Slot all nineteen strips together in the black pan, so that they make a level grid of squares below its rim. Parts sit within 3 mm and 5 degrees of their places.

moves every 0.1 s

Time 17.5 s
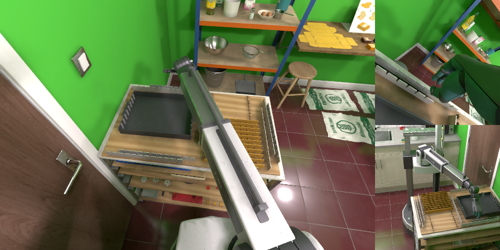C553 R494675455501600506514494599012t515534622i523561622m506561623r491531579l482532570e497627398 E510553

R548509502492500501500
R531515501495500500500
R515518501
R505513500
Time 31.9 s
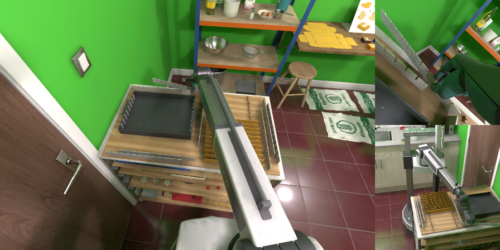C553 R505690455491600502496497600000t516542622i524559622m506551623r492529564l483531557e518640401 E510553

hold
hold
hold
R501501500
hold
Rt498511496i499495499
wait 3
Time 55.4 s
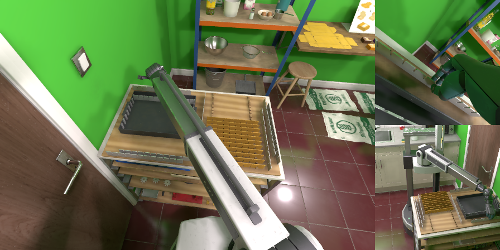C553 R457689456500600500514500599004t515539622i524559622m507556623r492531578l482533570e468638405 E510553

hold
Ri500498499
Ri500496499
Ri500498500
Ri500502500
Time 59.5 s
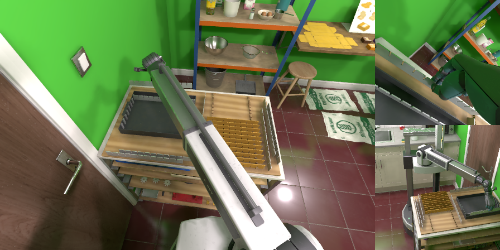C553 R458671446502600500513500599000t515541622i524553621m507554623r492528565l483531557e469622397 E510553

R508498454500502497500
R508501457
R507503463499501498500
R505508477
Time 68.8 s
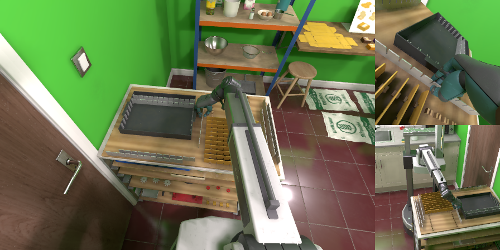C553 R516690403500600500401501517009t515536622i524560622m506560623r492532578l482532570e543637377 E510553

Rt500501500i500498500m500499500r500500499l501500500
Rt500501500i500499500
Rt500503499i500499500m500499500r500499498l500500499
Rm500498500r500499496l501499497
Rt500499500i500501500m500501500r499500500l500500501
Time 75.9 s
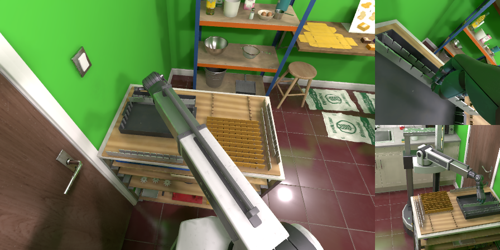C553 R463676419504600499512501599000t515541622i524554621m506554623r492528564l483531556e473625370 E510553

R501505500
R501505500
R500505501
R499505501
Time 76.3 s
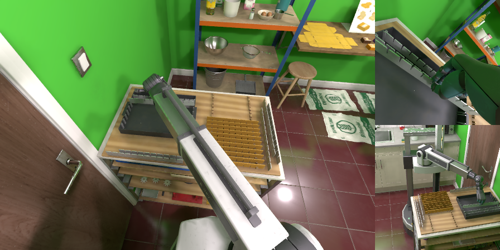C553 R462678419504600499513501599000t515541622i524554621m506554623r492528564l483531556e473627370 E510553

R499504500
R500503500499500501500
R501502501
R501503501500500502500
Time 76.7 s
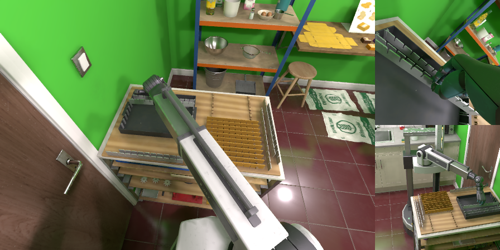C553 R462680419503600498513502599000t515541622i524554621m506554623r492528564l483531556e473628370 E510553

R501503500
R501504500501500502500
R502505500500500502500
R502505500500500502500
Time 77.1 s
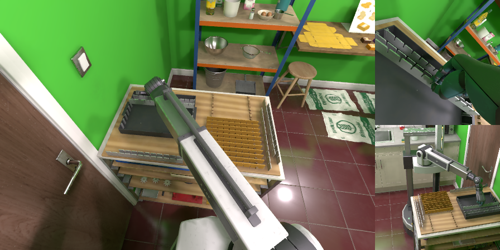C553 R462682419500600499513501599000t515541622i524554621m506554623r492528564l483531556e474630370 E510553

R502503501500500502500
hold
hold
hold
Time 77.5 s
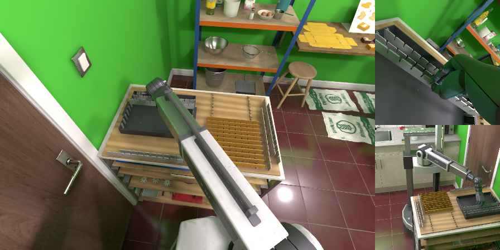C553 R462682419499600499512501599000t515541622i524554621m506554623r492528564l483531556e475631370 E510553

R501506500
R502511500
R502514500501500500500
R501513500t502512495i499495498m500494497
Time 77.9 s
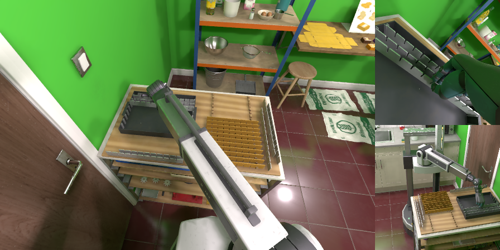C553 R462686419499600499512501599000t515541622i524554621m506554623r492528564l483531556e475634369 E510553

R501508500t501504498i500498499m500498499r500500499
Rt500499500i499500500m500501500r500500501
Ri500501500r499500500
Rm500501500r500500499
Rt500499500m500501500r500500499
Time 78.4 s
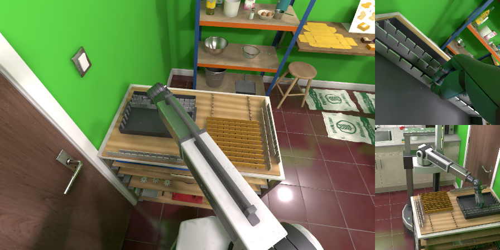C553 R462688419499600500513500599001t515539622i524555621m506556623r492528565l483531557e475636369 E510553

Rt500497500i500502501m500503500
hold
Rr500500501l500500501
R501498501r500500504l500500506
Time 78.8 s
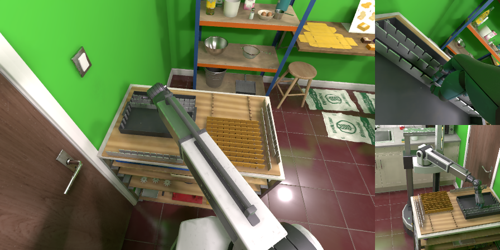C553 R462688419499600500512500599007t515537622i524557622m506559623r492528566l483531557e475636369 E510553

R501492501i500501500r499502509l500499507
R501484501l499501507
R501475500r500501505l500501504
R501471500r500501503l500501503
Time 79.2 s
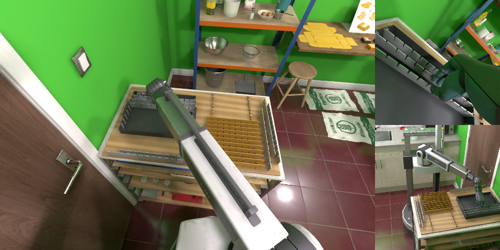C553 R462681419499600500512500599007t515537622i524558622m506559623r492530574l483531565e475631369 E510553

R501475500r500501504l500501506
R501481501
R501490501l500501502
Rl500501502
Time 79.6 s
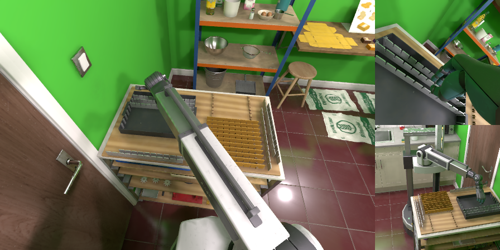C553 R462674419499600500512500599007t515537622i524558622m506559623r492531578l482532569e475624369 E510553

hold
hold
B501497500
Rr500500499 B502487500
B504474500
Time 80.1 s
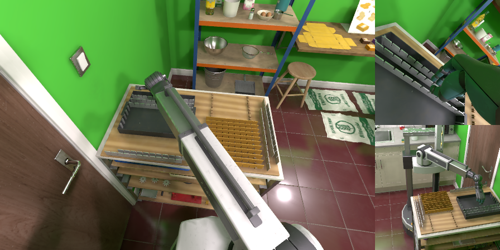C553 R464674419499600500512500599007t515537622i524558622m506559623r491531579l482532570e477624369 E510553

B505460500
B507450500
B509442500
B510437500
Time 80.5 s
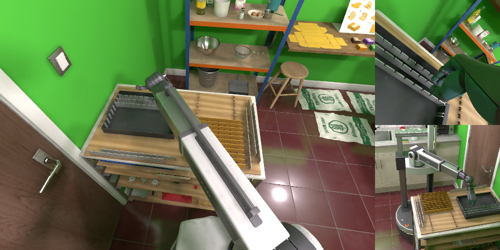C553 R470670421499600500511500599007t515537622i524558622m506559623r491531579l482532570e481619371 E510553

B509437500
B508440500
B508446500
B507455500
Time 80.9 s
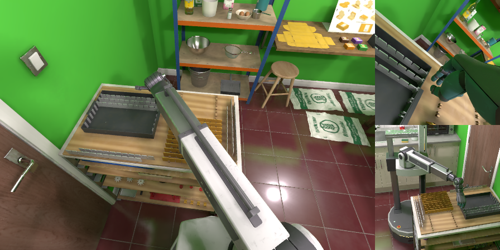C554 R470670421499600500511500599007t515537622i524558622m506559623r491531579l482532570e480621371 E510553

B505467500
B503481500
hold
hold
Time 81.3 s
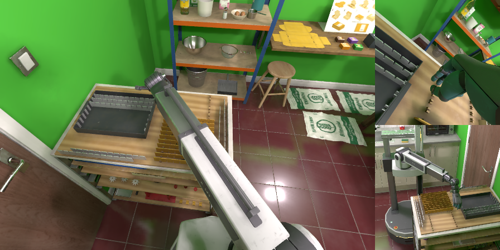C554 R466668421499600500510500599007t515537622i524558622m506559623r491531579l482532570e480618371 E510553

hold
hold
hold
R509499497502497500500t500498500i499503501m500502500
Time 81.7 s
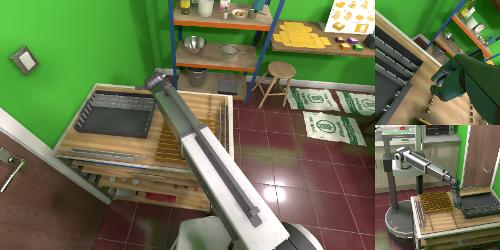C553 R466674420499600500510500599007t515537622i524558622m506559623r491531579l482532570e480624370 E510553

R515500494503493500500
R524500489505488500500
R530500487507485500500t500499500
R534500485508483501500
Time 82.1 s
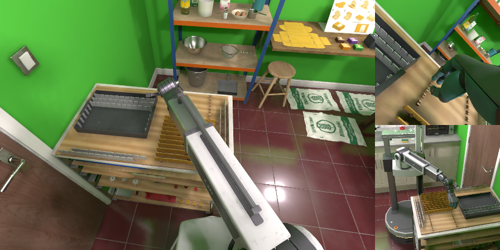C553 R477674416498600508492492599011t515535622i523561623m506561623r491531579l482532570e492625363 E510553

R535500485508483501500
R535500485508483502500
R535501485507483502500
R536501485507483502500
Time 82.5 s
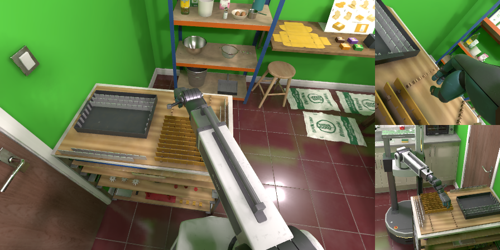C553 R490674410493598518468480593011t515535622i523561623m506561623r491531579l482532570e512629353 E510553

R536501485507483503500
R536500486507483504500
R536500486507483504500
R536501486507482504500
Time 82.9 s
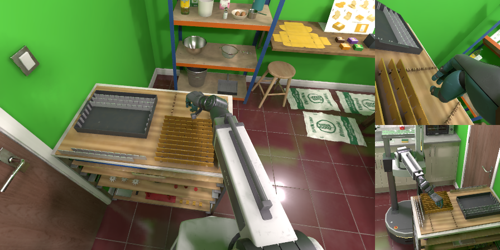C553 R505674404482595526448469580011t515535622i523561623m506561623r491531579l482532570e532632347 E510553

R535501486507482505500
R535500487506482505500
R535501486506483506500
R535501487505483506500
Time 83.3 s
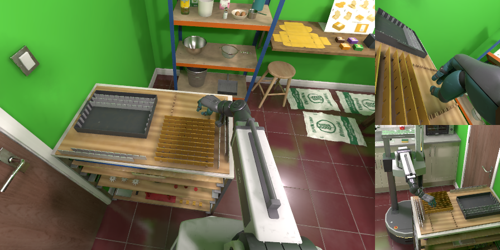C553 R519674398468590529434457561011t515535622i523561623m506561623r491531579l482532570e552637344 E510553

R536500487505482506500
R536501487504482507500
R536501487504482507500
R535501487503482507500
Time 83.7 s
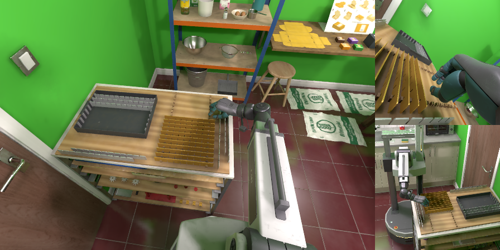C554 R534668393453584526425446540011t515535622i523561623m506561623r491531579l482532570e571636348 E510553

R535502487503482507500t500502500i500498500m500498500
R535502488502482507500t501504499m500498499
R535503488501482507500t501509497i500496499m500496498r500499497l500500499
R533508489501483507500t500501500i501500500m500499500r500500499l500500501
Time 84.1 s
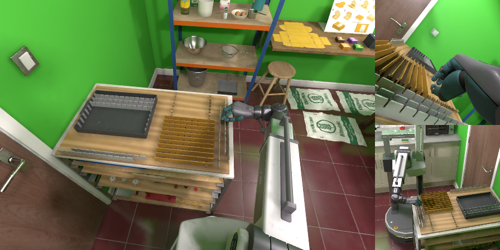C554 R548669387439578516424437518003t516540621i523558622m506558622r492531578l482532569e589641354 E510553

R529513490500484507500i501500500l500500501
R518518494499489504500t499496501i500501500m500501501
R508519498
R502514500499498500500t500499500
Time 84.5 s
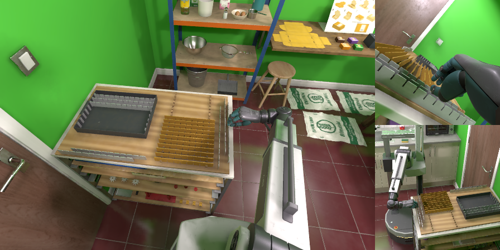C554 R554675384434574509426433509007t515537622i524559622m506558623r492531578l482532570e598650359 E510553

hold
hold
hold
hold
R501508501500500501500
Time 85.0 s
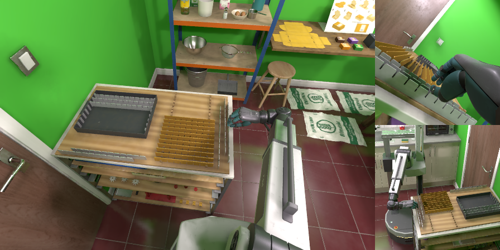C554 R554676384434574508426433509007t515537622i523559622m506558623r492531578l482532570e598651360 E510553

R501515501500500502500
R501517501
R501513501
R501508501
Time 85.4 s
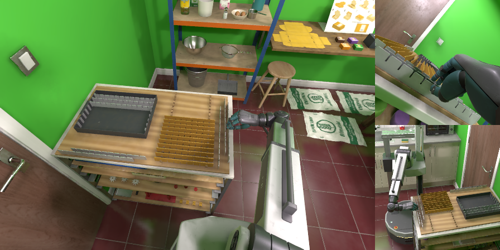C554 R554682385432573508427432509007t515537622i523559622m506558623r492531578l482532570e598657360 E510553

hold
R502501500
R503500500
R504500500
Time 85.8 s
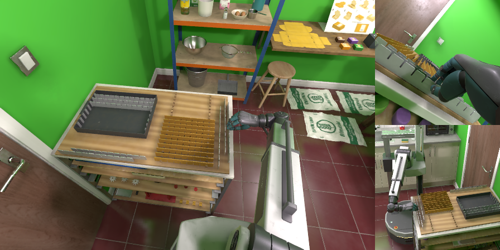C554 R555683385432573508427432509007t515537622i523559622m506558623r492531578l482532570e599658360 E510553

hold
R503499501500500502500
R502499501500500503500
R501500500500500499500
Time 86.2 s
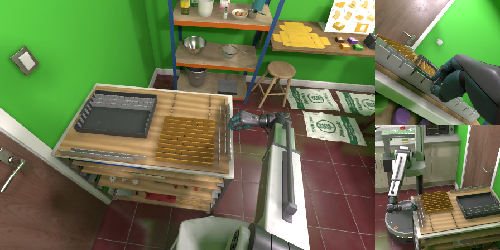C554 R556682385431572508429430509007t515537622i523559622m506558623r492531578l482532570e600658360 E510553

R499500500499500493500
R498500501498500487500
R498500501498500484500
R498500501498499483500
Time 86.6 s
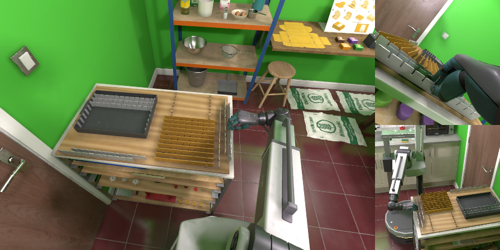C554 R555683385443582507419443510007t515537622i523559622m506558623r492531578l482532570e597652360 E510553

R498500501498500482500
R497500501498500482500
R497500500498500483500
R498500501498500485500
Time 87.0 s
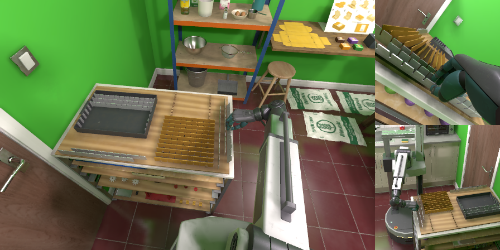C554 R555684385465594504407465511007t515536622i523559622m506558623r492531578l482532570e590642360 E510553

R498500501499500489500
R500500501500500494500
R500501500500500498500
hold
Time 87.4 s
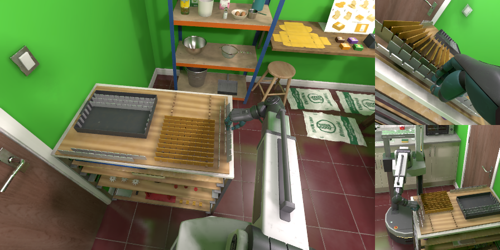C554 R555684385476597503404476511007t515536622i523559622m506558623r492531578l482532570e586638360 E510553

Rt500501500i500504501m500499500
Ri500501500
hold
Rt500501500i500498500
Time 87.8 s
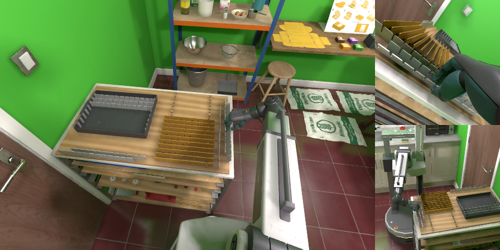C554 R554684385476597503404475511007t515537622i523560622m506557623r492531578l482532570e586638360 E510553

hold
hold
Ri500498500
Rt500504499i499500500m500498499r500500499l501500500
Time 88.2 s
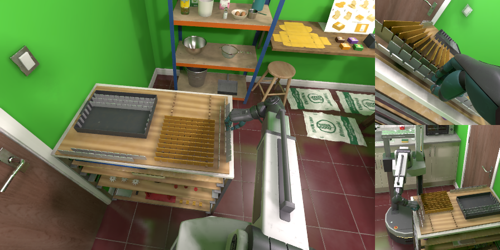C554 R554684385476597503404475511006t515537622i524559622m506557623r492531578l482532570e586638360 E510553

Rt500505498i500499500m500497499r500499496l501500497
Rl501499496
Rr500499496
Rr500499496l501499497
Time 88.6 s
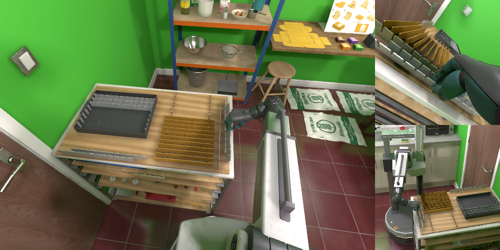C554 R554684385476597503404475511002t515540621i523558622m506556622r492530575l482531566e586638360 E510553

Rr500499496
Rt500501500r500500498
Rm500499500r500500501l500500501
R501500501t500497501i500499500m500501501r499502506l499502506
